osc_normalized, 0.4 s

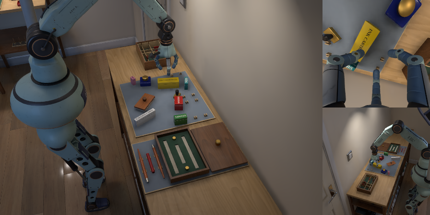R 537 29 87, 2 -2 -100, 17 99 -1, 60, tips 0 -38 147, 33 19 146, -33 19 146. Base. Camera 182 -1165 952, 19 72 -67, 96 -28 -3

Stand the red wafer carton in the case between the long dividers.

[-0.036, -0.564, -0.001, 0.012, 0.016, -0.084, 0.14, 0.000, 0.000, 0.000, 0.000, 0.000, 0.000, 0.000, 0.000, 0.000, 0.000, 0.000, 0.000]
